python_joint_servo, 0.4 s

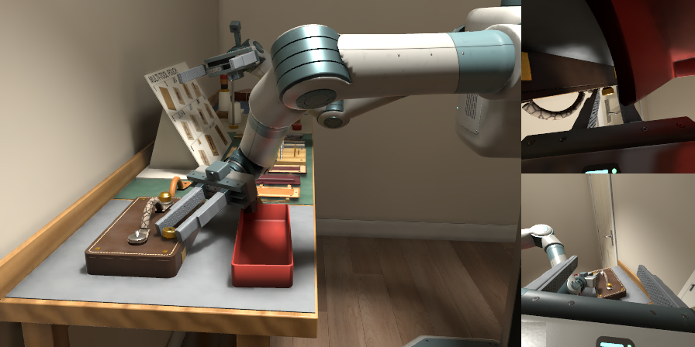R joints 56 29 -35 94 -74 51 -24, 711 -16 282, 24 97 -7, 93 -25 -26, 128. L joints 94 27 -128 101 -140 112 142, 695 375 54, 46 84 -30, -88 48 0, 36. Torso joints 612. Base. Camera 456 1162 398, 11 -95 -29, -99 -11 0
right.servo_j([0.972, 0.501, -0.603, 1.638, -1.295, 0.893, -0.424])
right.gripper.move(0.128)
left.servo_j([1.638, 0.470, -2.225, 1.755, -2.450, 1.955, 2.477])
left.gripper.move(0.036)
torso.move(0.612)
base.move(0.000, 0.000, 0.000)

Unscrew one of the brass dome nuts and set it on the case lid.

left.servo_j([1.638, 0.472, -2.227, 1.756, -2.450, 1.954, 2.477])
left.gripper.move(0.000)
